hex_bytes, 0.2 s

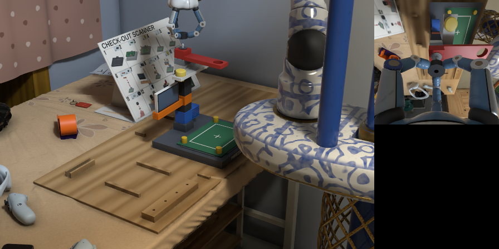R -18 491 1696, -3 100 -7, 44 -5 -90, 28, tips 0 -22 132, 19 10 132, -19 10 131. Base. Camera 829, 0 42 91, 100 1 0

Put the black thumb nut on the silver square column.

81080981F800800800E8F800800800800800800800800800800800800
